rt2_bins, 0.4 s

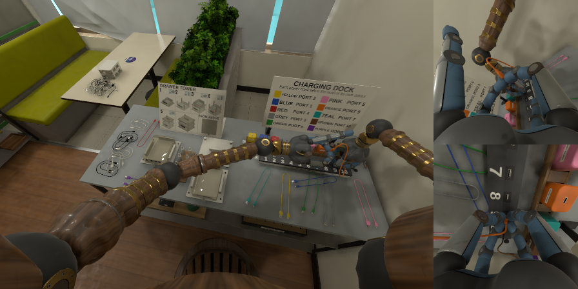R 573 -663 64, 0 4 -100, 63 -78 -3, 8, tips 0 -13 178, 16 0 179, 0 14 179, -15 -1 179. L 504 -486 280, -10 -100 0, -100 10 0, 0, tips 0 9 163, 124 0 174, 0 -10 163, -122 0 175. Base. Head 0 54. Camera 109 -5 883, 59 0 -81, 0 -100 0

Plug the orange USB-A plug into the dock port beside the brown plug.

0 127 131 126 122 122 128 255 128 129 127 127 128 127 128 127 127 129 128 127 128 128 128 128 128 128 254 128 128 128 128 128 128 128 128 128 128 128 128 128 128 128 128 128
